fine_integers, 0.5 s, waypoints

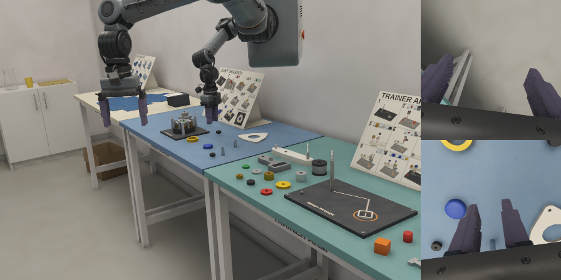R 327 -211 108, 1 0 -100, -42 -91 0, 30. L 349 600 322, 0 0 -100, 99 13 0, 94. Base. Camera -178 1623 601, 26 -92 -30, -97 -25 -7
32701,-21128,10789,30684,-6720,94,2957,34930,59956,32225,-20650,-23645,-26,9400,0,0,0

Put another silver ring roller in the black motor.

20754,-13177,6961,31145,-4217,-7,2957,34925,59948,32199,-20654,-23650,-25,9400,-3,2,0
